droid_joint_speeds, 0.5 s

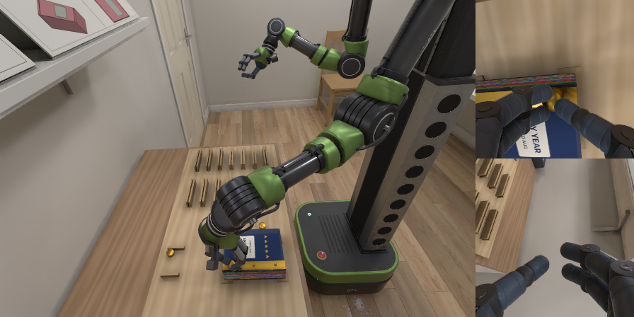R joints 23 -10 127 35 -99 -56, 500 -193 1127, 70 68 -21, 15 15 98, 11, tips 0 -14 145, 12 14 147, -12 14 147. L joints 32 23 65 25 -65 129, 565 487 880, -12 3 -99, 97 -22 -13, 2, tips 0 8 142, 12 -11 146, -12 -12 146. Torso joints 754. Base. Camera 505 800 1452, 4 -79 -62, -100 0 -7

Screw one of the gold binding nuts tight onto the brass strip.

[0.00, 0.00, 0.00, 0.00, 0.00, 0.00, 0.91, 0.000, 0.000, 0.000, 0.000, 0.000, 0.000, 0.000, 0.000, 0.000, 0.02, 0.28, -0.46, 0.06, -0.86, -1.75, 1.00, 0.000, -0.004, -0.002, 0.000, 0.006, -0.002, 0.000, 0.003, -0.002, 0.000, 0.000, 0.000, 0.000]
